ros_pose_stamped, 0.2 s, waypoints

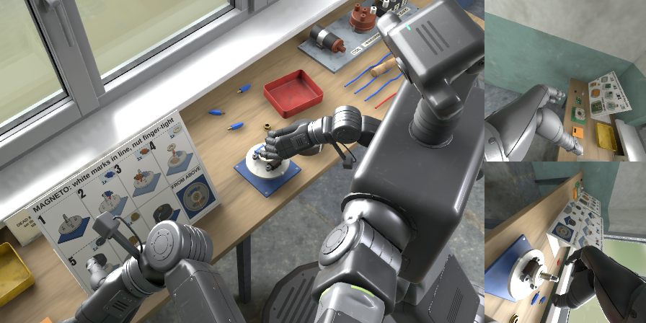R 345 -157 140, 70 -30 -65, 40 92 0, 44, tips 15 6 124, 15 88 126, 6 43 74, -10 40 66, -21 39 60. L 375 479 462, 76 -1 -65, 11 -98 14, 96, tips 15 12 123, 21 -106 124, 4 -106 125, -13 -107 122, -28 -104 102. Base. Camera -7 601 1237, 30 -50 -81, -87 -49 -2
right_pose: {position: {x: 0.3446, y: -0.1574, z: 0.1405}, orientation: {x: 0.183, y: 0.889, z: -0.086, w: 0.411}}
right_gripper: {position: 0.0444}
right_thumb: {thumb_x: 0.0150, thumb_y: 0.0061, thumb_z: 0.1243}
right_index: {index_x: 0.0148, index_y: 0.0879, index_z: 0.1258}
right_middle: {middle_x: 0.0063, middle_y: 0.0433, middle_z: 0.0740}
right_ring: {ring_x: -0.0096, ring_y: 0.0401, ring_z: 0.0660}
right_little: {little_x: -0.0213, little_y: 0.0392, little_z: 0.0597}
left_pose: {position: {x: 0.3753, y: 0.4795, z: 0.4617}, orientation: {x: 0.905, y: 0.082, z: 0.415, w: 0.041}}
left_gripper: {position: 0.0960}
left_thumb: {thumb_x: 0.0150, thumb_y: 0.0120, thumb_z: 0.1231}
left_index: {index_x: 0.0211, index_y: -0.1056, index_z: 0.1242}
left_middle: {middle_x: 0.0039, middle_y: -0.1062, middle_z: 0.1253}
left_ring: {ring_x: -0.0126, ring_y: -0.1069, ring_z: 0.1215}
left_little: {little_x: -0.0282, little_y: -0.1044, little_z: 0.1022}
base: {forward: 0.0000, left: 0.0000, turn_left: 0.000}

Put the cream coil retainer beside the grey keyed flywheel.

right_pose: {position: {x: 0.3459, y: -0.1586, z: 0.1404}, orientation: {x: 0.184, y: 0.889, z: -0.086, w: 0.411}}
right_gripper: {position: 0.0443}
right_thumb: {thumb_x: 0.0150, thumb_y: 0.0062, thumb_z: 0.1243}
right_index: {index_x: 0.0149, index_y: 0.0882, index_z: 0.1258}
right_middle: {middle_x: 0.0063, middle_y: 0.0433, middle_z: 0.0741}
right_ring: {ring_x: -0.0097, ring_y: 0.0402, ring_z: 0.0655}
right_little: {little_x: -0.0213, little_y: 0.0389, little_z: 0.0591}
left_pose: {position: {x: 0.3752, y: 0.4796, z: 0.4618}, orientation: {x: 0.905, y: 0.082, z: 0.415, w: 0.041}}
base: {forward: 0.0000, left: 0.0001, turn_left: 0.000}
